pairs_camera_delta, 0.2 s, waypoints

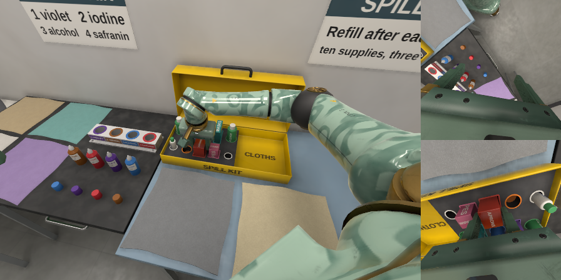R -36 19 676, 4 57 82, -98 -14 14, 45. L -418 51 297, 0 70 72, -85 38 -36, 110. Base. Head -31 46. Camera 568, 0 -70 -72

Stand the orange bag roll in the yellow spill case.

R: position x=+0 y=-14 z=-14 rotation rx=+0.0 ry=-0.1 rz=+0.1 | L: position x=+0 y=+0 z=+0 | base forward=+0 left=+0 turn_left=+0.0
